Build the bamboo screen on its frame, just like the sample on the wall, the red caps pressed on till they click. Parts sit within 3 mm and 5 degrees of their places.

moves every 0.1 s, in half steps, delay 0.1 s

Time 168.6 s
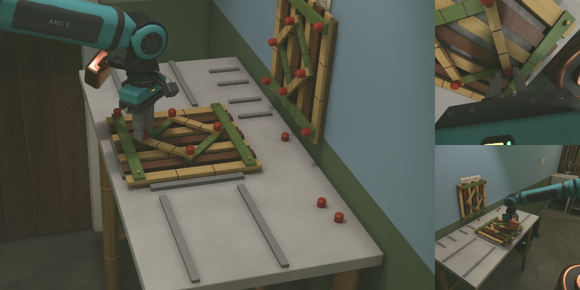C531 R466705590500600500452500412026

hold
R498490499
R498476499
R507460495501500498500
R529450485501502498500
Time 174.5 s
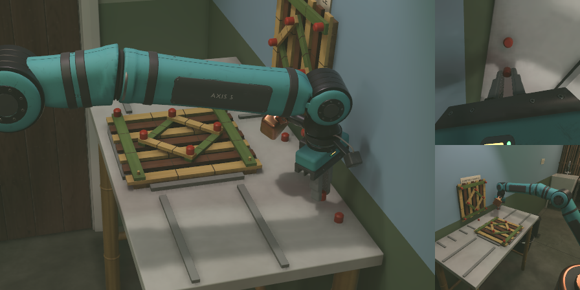C531 R559707544509599510432514428017

R446426534494500503500
R425450559493500505500
R414470571492500507500
R409488579493500508500
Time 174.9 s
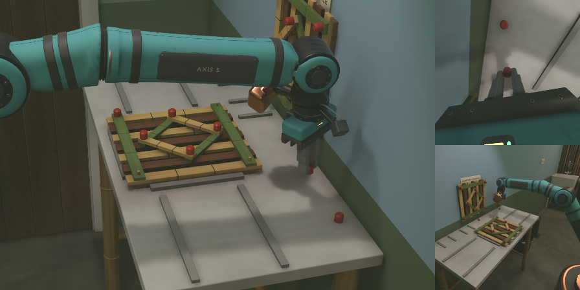C531 R550696551507599507432510428017

R409494579493500508500
R410498582493500508500
R412500579493500508500
R421506570494500506500
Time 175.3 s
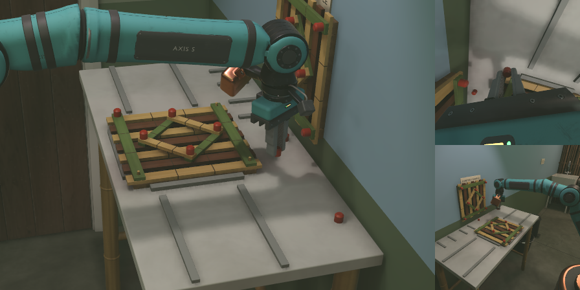C531 R535695565503600503431504427017

R435510557495500504500
R456512537498500503500
R473512524
R488508509
